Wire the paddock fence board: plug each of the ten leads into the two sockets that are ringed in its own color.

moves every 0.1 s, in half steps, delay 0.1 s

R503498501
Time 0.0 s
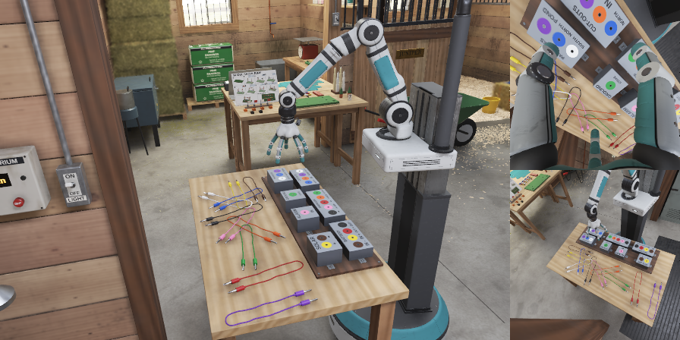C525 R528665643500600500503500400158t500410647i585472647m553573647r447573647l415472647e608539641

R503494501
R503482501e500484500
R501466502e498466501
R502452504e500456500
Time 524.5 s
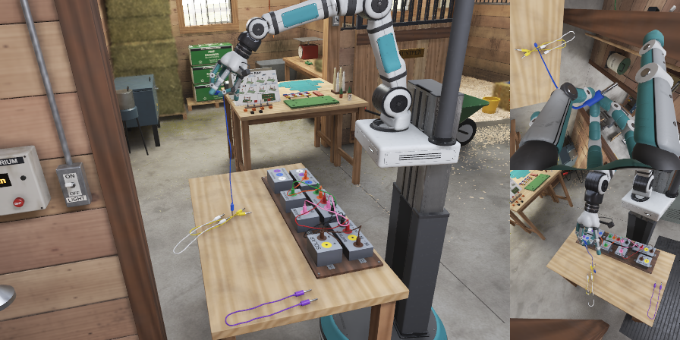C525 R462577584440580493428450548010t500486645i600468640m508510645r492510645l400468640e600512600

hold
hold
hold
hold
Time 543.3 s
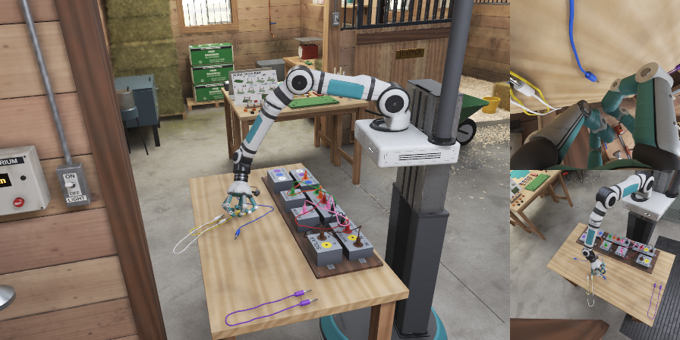C525 R470708583488579440484438423032t500528600i526491608m512517634r487518635l474492609e538577614

Rm503504505r498503505
Rm503504505r498503505
Rm503504505r497504504
Rm503504504r497504504
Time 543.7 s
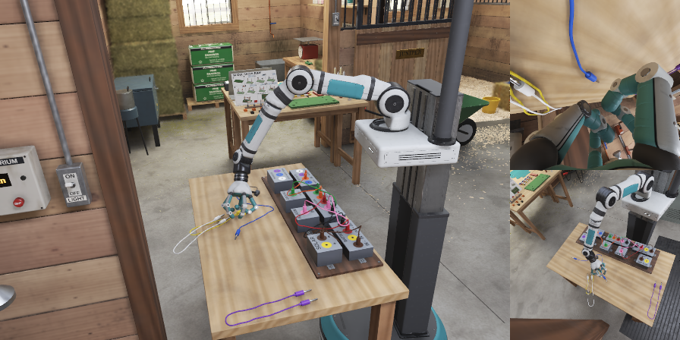C525 R470708583488579440484438423039t500528600i526491608m516521640r484522641l474492609e538577614

Rm503504504r497505504
R503504501r498503503
R504532498501502502500m502503503r498502502
R504560498501504502500
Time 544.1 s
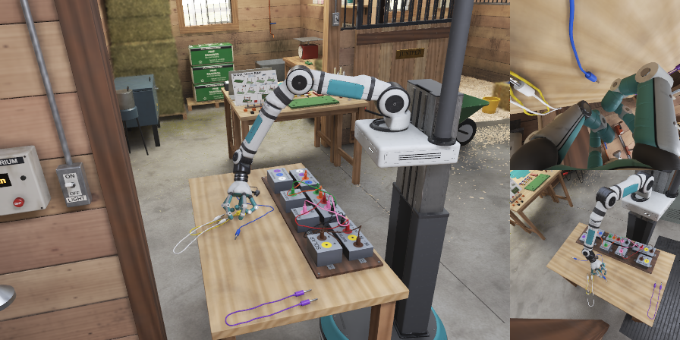C525 R470709583488579440484438423047t500528600i526491608m519526645r480527646l474492609e538579614

R504562498
R504548500500502500500
R503532501t500500499
R503520501
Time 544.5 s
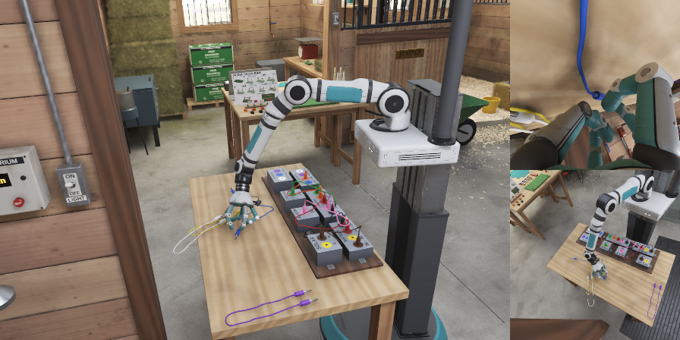C525 R471722583486579440482439423049t500528600i526491608m520528647r480528646l474492609e536588614

R503508501
hold
Rt500500501
hold
Rm496495501r503496501
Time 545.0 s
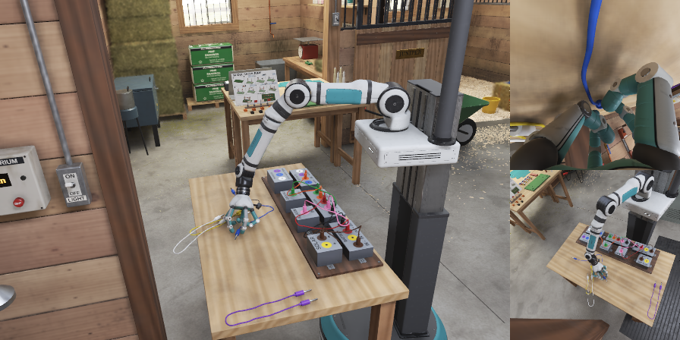C525 R471724583486579440482439423049t500528600i526491608m520528647r480528646l474492609e536590614

Rm497496501
Rm497496501r503496501
Rm497495501r503496501
Rm497495501r503496501
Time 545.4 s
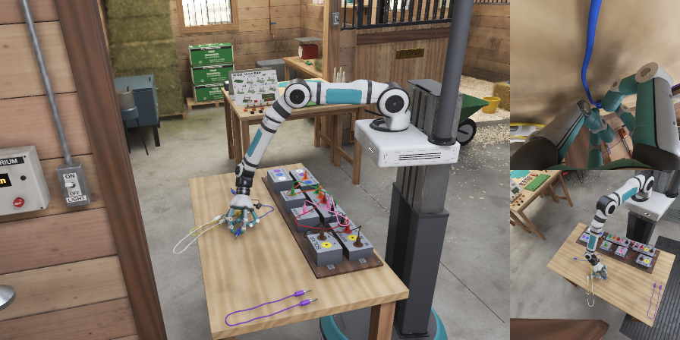C525 R471724583486579440482439423043t500528600i526491608m518524648r482524648l474492609e536590614

Rm497495501r503496501
Rm495494499r504495500
Rm495493498r505494499
Rm495494498r505493498
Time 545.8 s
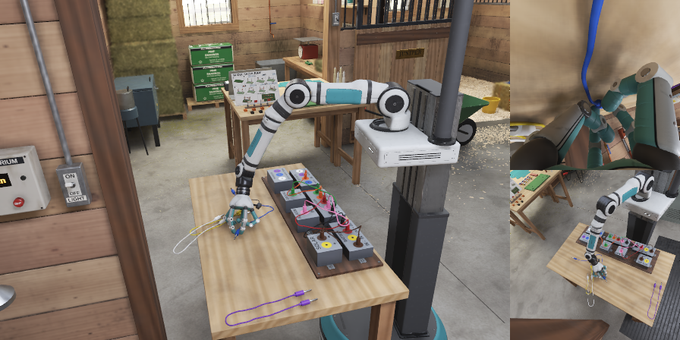C525 R471724583486579440482439423035t500528600i526491608m514518649r485520649l474492609e536590614

Rm493493497r506493497
Rt500500499m492493496r506494497
Rm490493495
Rm488493494
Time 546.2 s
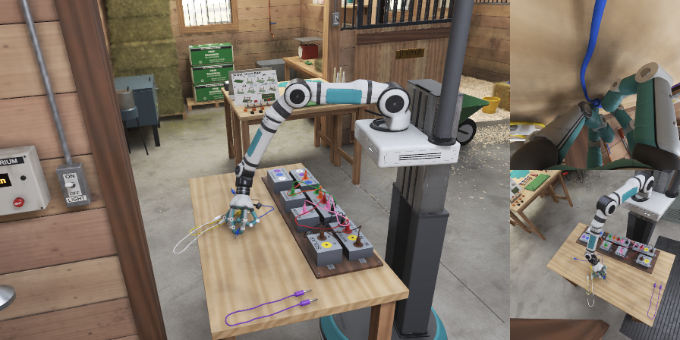C525 R471723582486579440482439423029t500528600i526491608m512514648r486515648l474492609e536589614

Rm487494494
R501496502m487495494
R501490502
R503478501
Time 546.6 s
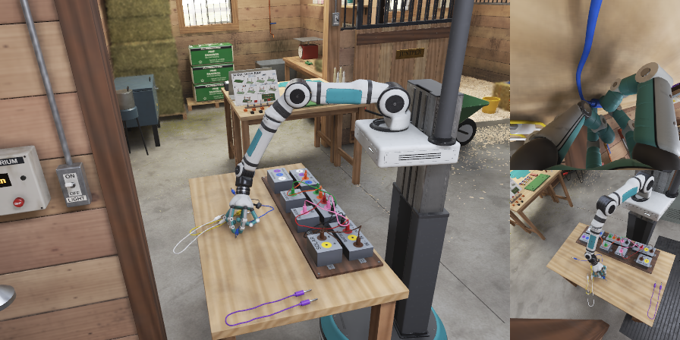C525 R470723583486579440482439423026t500528599i526491608m508510646r483514648l474492609e536589614

R503462501501502502500
R503438501502512504500
R504416500503522503500
R504402500504526505500
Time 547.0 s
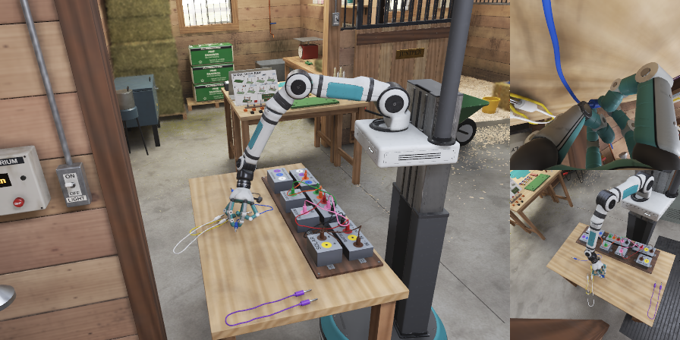C525 R471710583479580443476439424026t500528600i526491608m508510645r483514648l474492609e539575613

R504404498504524505500
R504440498503514503500
hold
R501500502
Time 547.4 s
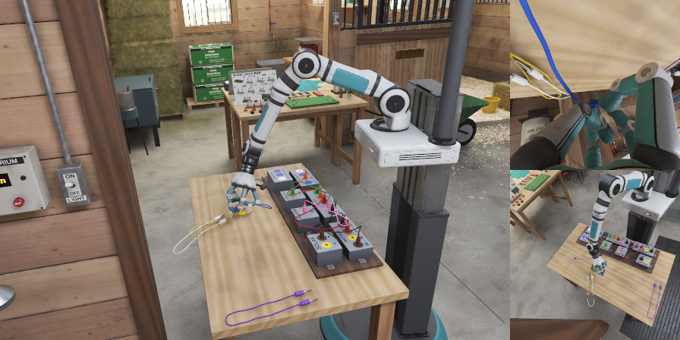C525 R471697582471580448469441426026t500528599i526491608m508510645r483514648l474492609e544561611

hold
hold
R503454501
R501410502
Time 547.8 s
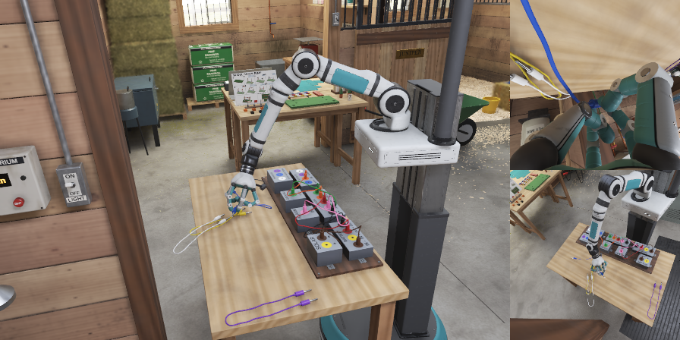C525 R471697583472580448469441426026t500528600i526491608m508510645r483514648l474492609e544561611

R501392502
R503404501
R503440501
hold
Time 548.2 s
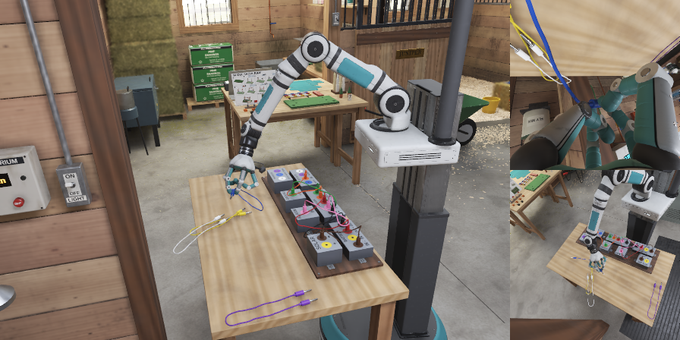C525 R471676583471580448470441426026t500528599i526491608m508510645r483514648l474492609e552547610

hold
hold
R503496501
hold
